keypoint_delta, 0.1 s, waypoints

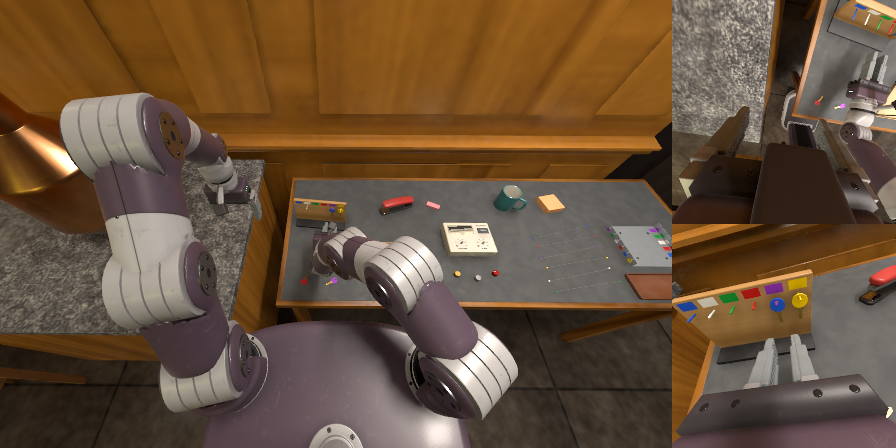R -20 837 549, 9 43 90, 99 1 -10, 21. L -267 600 438, 0 100 0, 100 0 -1, 94. Camera 910, 0 83 56, 100 0 0

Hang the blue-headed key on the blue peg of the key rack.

R502501517 L501500500499500500499500500
